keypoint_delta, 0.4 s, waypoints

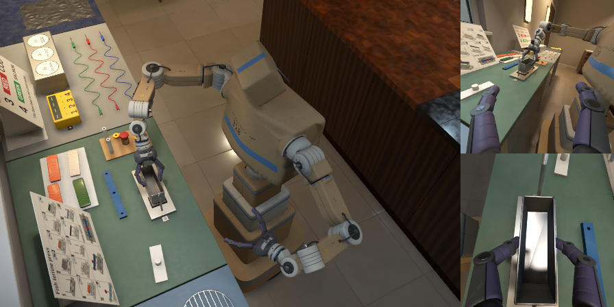R -288 1446 1003, 19 82 -55, -90 -8 -43, 49, tips 0 -33 146, 0 33 146. L 79 1337 736, -71 14 69, 66 -19 72, 126, tips 0 75 146, 0 -74 147. Base. Camera 1528, 2 78 62, 100 -3 0

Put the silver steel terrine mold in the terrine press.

R501507501487499492514501505t500525492i500463486 L500500500500500500500500500 B500500500
